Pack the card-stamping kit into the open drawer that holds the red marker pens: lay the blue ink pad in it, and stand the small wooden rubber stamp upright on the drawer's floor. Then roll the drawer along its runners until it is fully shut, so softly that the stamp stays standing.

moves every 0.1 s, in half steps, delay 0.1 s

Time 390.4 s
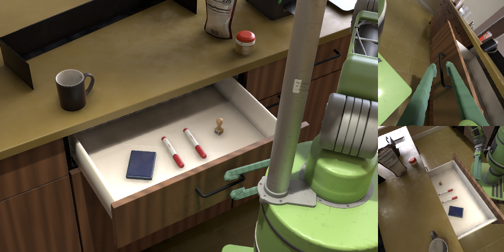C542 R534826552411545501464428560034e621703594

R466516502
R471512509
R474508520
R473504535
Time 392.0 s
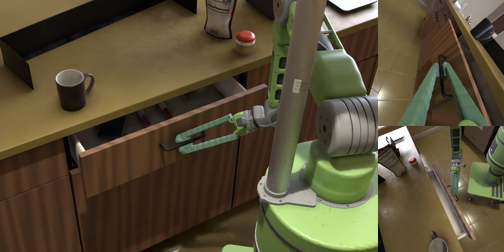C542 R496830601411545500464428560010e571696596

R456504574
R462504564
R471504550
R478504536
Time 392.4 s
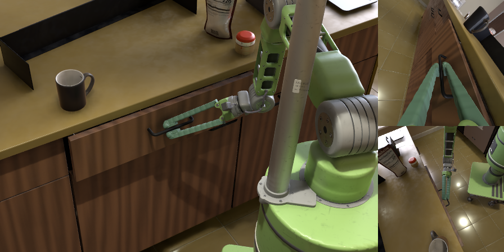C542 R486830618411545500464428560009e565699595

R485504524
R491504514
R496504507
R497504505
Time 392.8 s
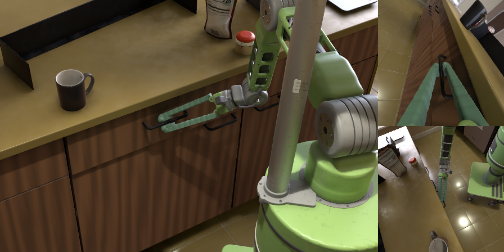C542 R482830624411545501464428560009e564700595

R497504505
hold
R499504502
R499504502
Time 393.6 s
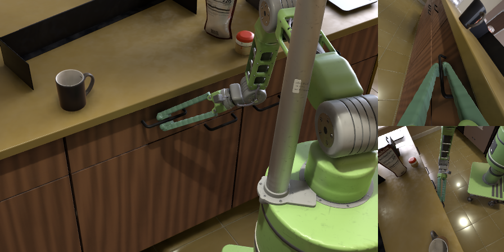C542 R481830626411545501464428560009e563701595

hold
R496504507
R494504510
R494504510502502500510
hold
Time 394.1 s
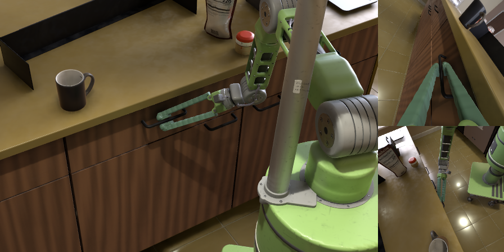C542 R481830626411545500464428560009e563701595

hold
hold
hold
hold
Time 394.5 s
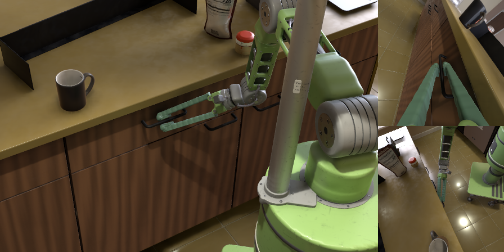C542 R481830626411545501464428560015e563701595

R491498514502500500500
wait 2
R507492511
R524484507500500500540
R557470499500500500540
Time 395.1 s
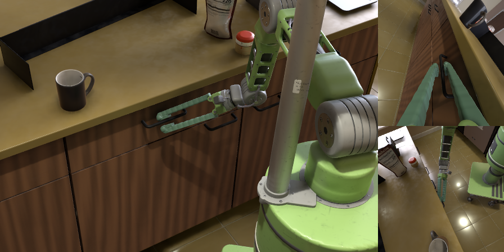C542 R482830626411545501464428560018e563701595

R582466481500500500540
R579468471500500500540
R566476468500498500540
R547486473500498500540
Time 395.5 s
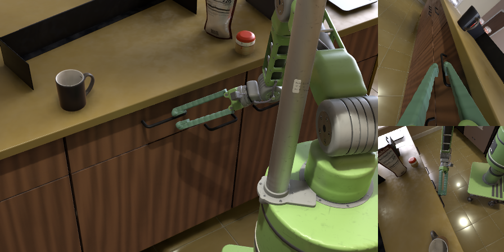C542 R496823623411545502465428560022e574692596

R530492479500498500540
R513498487498498500532
hold
R500500500
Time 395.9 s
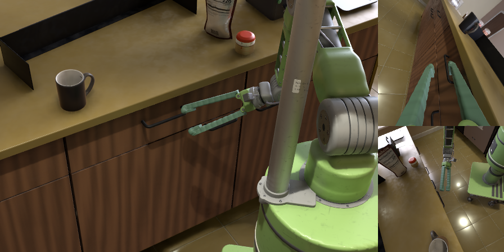C542 R503821618411545502465428560055e579689596

hold
hold
hold
hold
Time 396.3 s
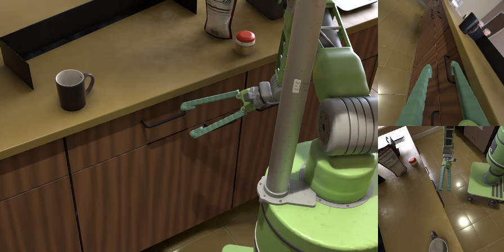C542 R503821618411545501465428560070e580689596

hold
hold
hold
hold
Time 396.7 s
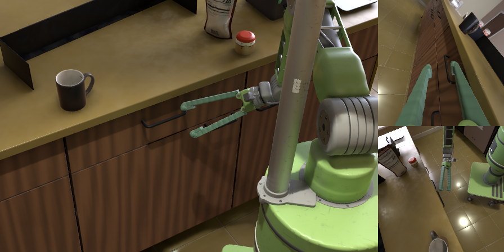C542 R503821618411545501465428560070e580689596

hold
hold
hold
hold
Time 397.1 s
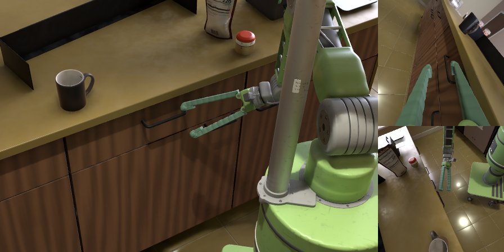C542 R503821618411545501465428560070e580689596

done
